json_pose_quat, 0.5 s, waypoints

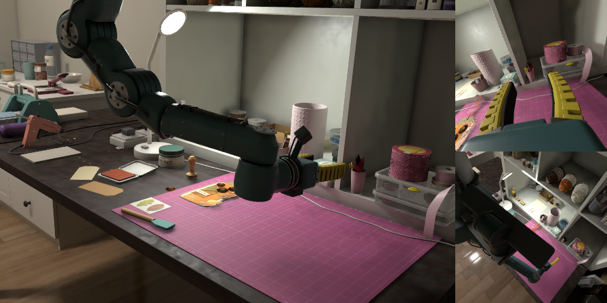R 310 313 898, -1 100 -9, 100 1 1, 60. Base. Camera 811 -514 1197, -66 69 -28, 71 70 4
{"arm": {"position": [0.310, 0.313, 0.898], "rotation": [0.478, -0.517, -0.526, -0.477], "gripper": 0.060}, "base": [0.000, 0.000, 0.000]}

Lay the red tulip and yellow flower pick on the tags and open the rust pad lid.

{"arm": {"position": [0.298, 0.437, 0.884], "rotation": [0.482, -0.517, -0.525, -0.475]}}
